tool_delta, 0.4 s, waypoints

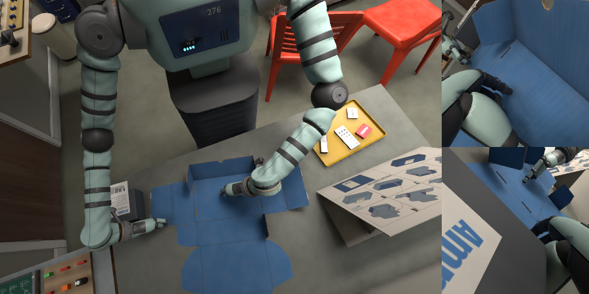R -317 802 24, 12 99 2, 98 -12 18, 28, tips 13 11 90, 13 67 91, 5 37 62. L -36 793 135, 0 100 0, 99 0 12, 63, tips 11 13 102, 12 -89 103, 5 -37 62. Base. Camera 803, -10 93 37, 99 11 0

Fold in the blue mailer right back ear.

R498507502500500500499t500500500i500500500m501500500 L502502515500500500485t501494502i501515504m500500500 B500500500
